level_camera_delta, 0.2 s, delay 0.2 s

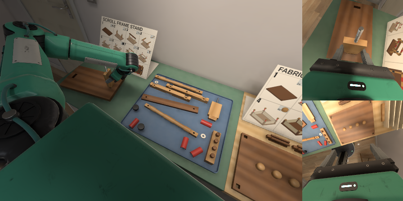R 500 265 62, 0 100 0, 80 0 -60, 110. L -237 555 585, -68 70 24, 33 0 94, 55. Base. Head 37 53. Camera 653, 0 80 60, 100 0 0

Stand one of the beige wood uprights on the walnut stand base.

R500500500500500500500 L499504500500500500490 B500500500 E499500
